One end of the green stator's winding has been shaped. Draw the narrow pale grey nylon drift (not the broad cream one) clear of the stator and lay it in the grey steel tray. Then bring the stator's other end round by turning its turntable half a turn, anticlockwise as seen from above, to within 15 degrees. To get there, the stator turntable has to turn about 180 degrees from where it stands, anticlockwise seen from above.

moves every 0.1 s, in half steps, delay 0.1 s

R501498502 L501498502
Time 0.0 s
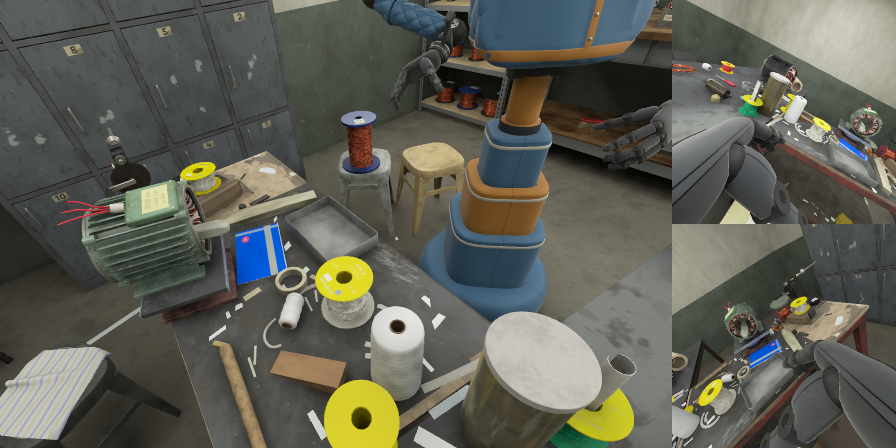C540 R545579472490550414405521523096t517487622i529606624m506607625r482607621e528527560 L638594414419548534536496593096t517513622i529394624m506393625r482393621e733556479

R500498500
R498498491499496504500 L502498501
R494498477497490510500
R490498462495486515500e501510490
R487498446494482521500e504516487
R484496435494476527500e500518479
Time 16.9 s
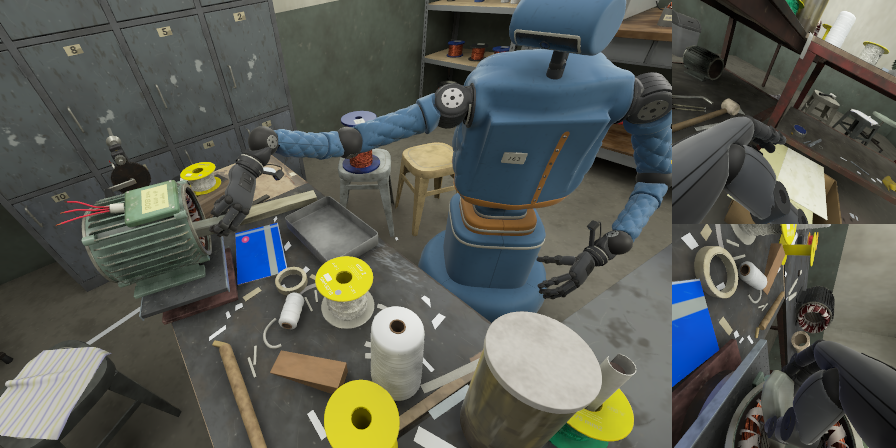C540 R420613394420555476529501404037t516517623i526572624m506570625r487541561e496612483 L638706414419548534536496593096t517513622i529394624m506393625r482393621e742665471

R570490523499498502500t505541486r500501497e507540540
R575492528e513552533
R580494532
R585492536
R587492536r500501499
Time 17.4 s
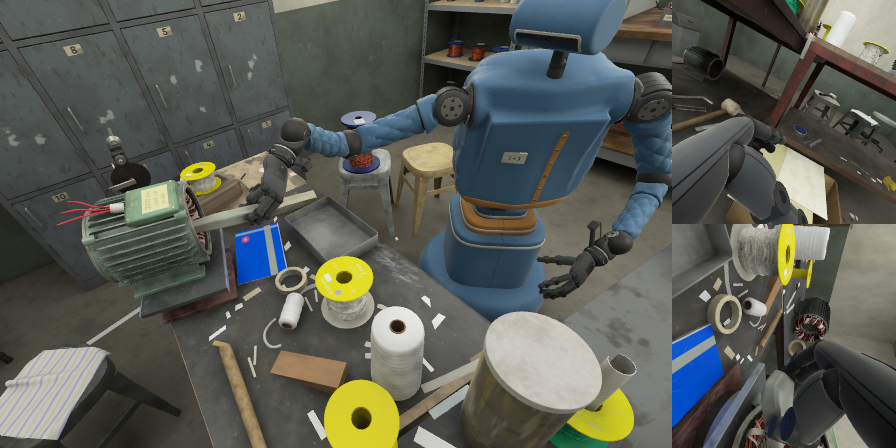C540 R441611400420554475530500405037t516517623i526572625m506570625r487542557e499624493 L638706414419548534536496593096t517513622i529394623m506393625r482393621e741665471

R588492534500502500500
R585494531500506500500
R578500525498512499500
R570504517499518498500
R562508508499526496500
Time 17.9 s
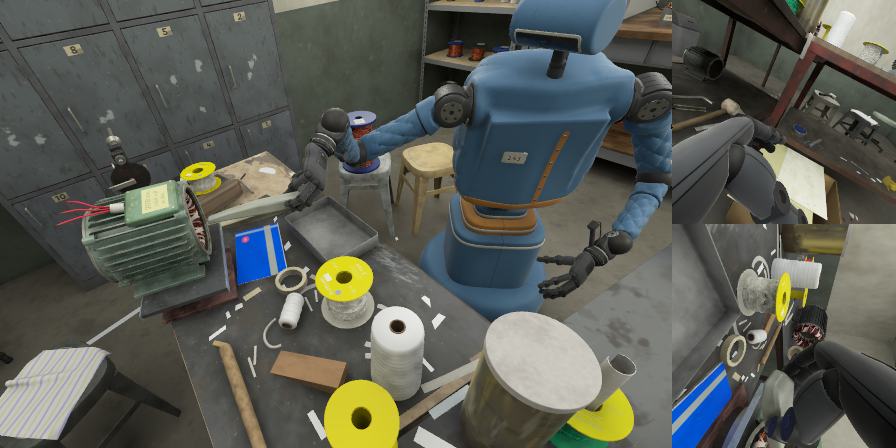C540 R464612408419554479524499403037t516517623i526572624m506570625r486543557e503633497 L638706414419548534536496593096t517513622i529394623m506393625r482393621e741665471

R556510502500532494500
R554514499500534494500
R553514497500534494500e486476469
R551514496500534494500t506541486e487472459
R551514498499534496500e491474452
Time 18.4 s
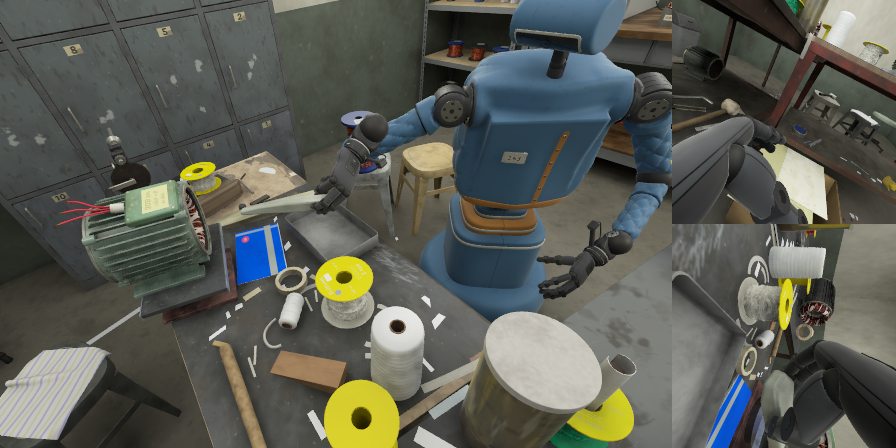C540 R479617408420559504494499400037t516517623i526572624m506570625r486543557e500628490 L638706414419548534536496593096t517513622i529394623m506393625r482393621e741665471

R550514500499536496500
R544512499499532496500
R532506499501520496500e505498456
R521504500501512498500e499490475
R523498494500508500500e491468483
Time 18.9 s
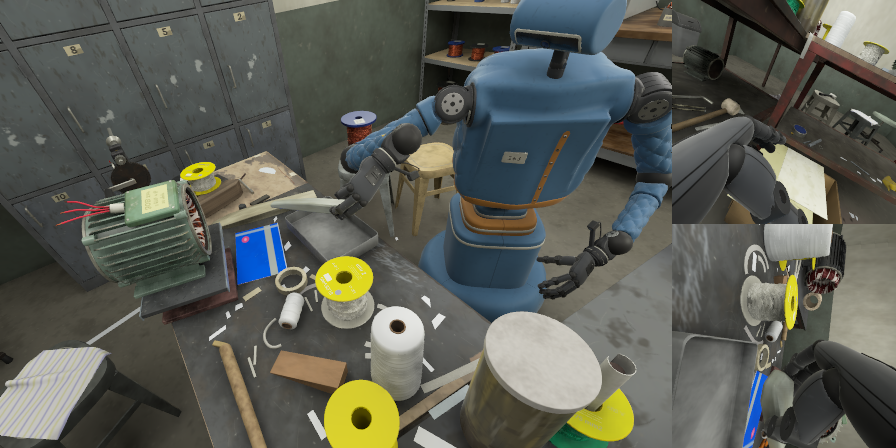C540 R489621408426563525467499405037t517517623i526572625m506569625r486543557e500625478 L638706414419548534536496593096t517513622i529394623m506393625r482393621e741665471

R527496487500504500500e481434488
R516498501500510500500e474412505
R510506507501512498500e479422506
R513504504499510496500e492438493
R514502502499508498500e497446489
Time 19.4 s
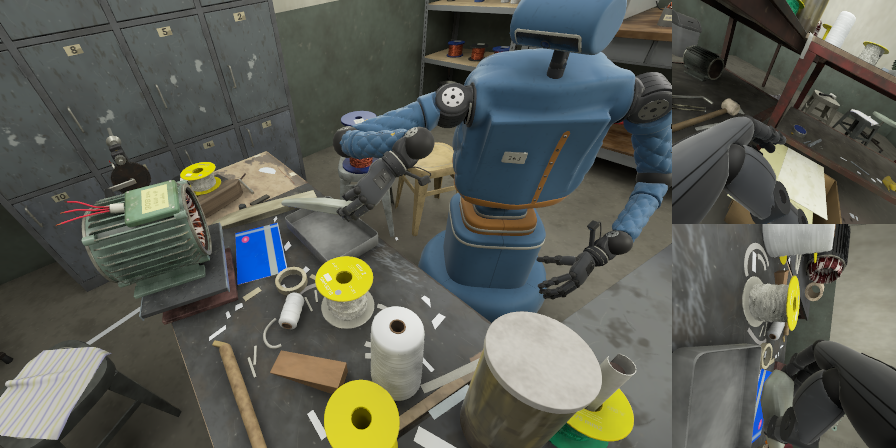C540 R494622408429563532459500409037t517517623i526572625m506569625r486543557e496606477 L638706414419548534536496593096t517513622i529394623m506393625r482393621e741665471

R507500506500508500500e498460493
Re499482498
hold
R501496502
hold
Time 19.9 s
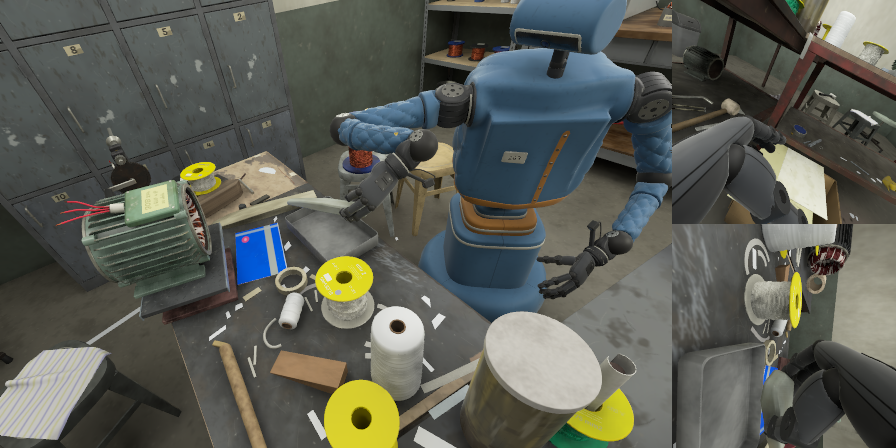C540 R495623408431564535455500411037t517517623i526572625m506569625r486543557e495601477 L638706414419548534536496593096t517513622i529394623m506393625r482393621e741665471

R502504501501500498500
R502518501499500496500
R502530501495498494500
R504538501494498492500
R504538501495498490500
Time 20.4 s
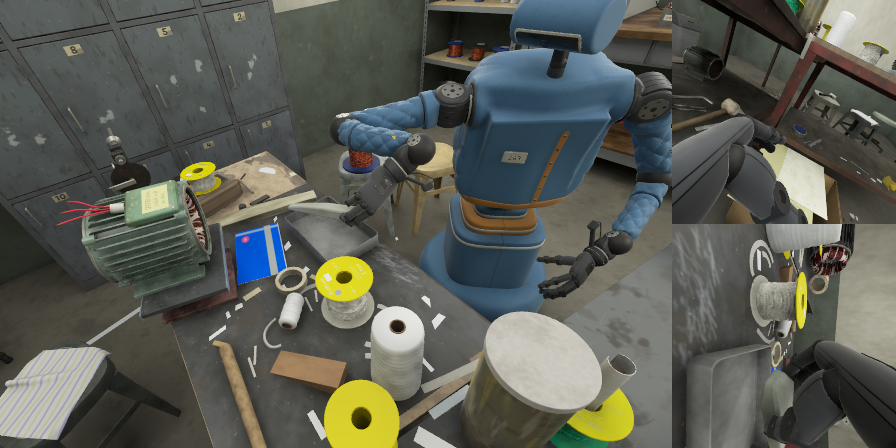C540 R495629408434568533456500410037t517517623i526572625m506569625r486543557e495602480 L638706414419548534536496593096t517513622i529394623m506393625r482393621e741665471

R502536501495498490500
R501530502494498486500
R499522502491498481500
R497514503488500478500
R497510503487500475500
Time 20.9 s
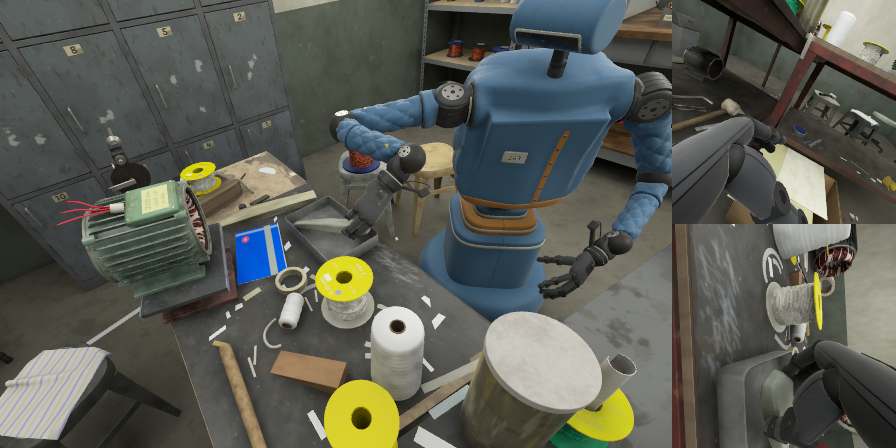C540 R495638408444579527457500410037t517517623i526572625m506569624r486543557e494601487 L638706414419548534536496593096t517513622i529394623m506393625r482393621e741665471

R497508503485500473500
R496506505484500470500
R496506505485500473500
R498508506488500478500
R499512504492500483500t506542486i498480494
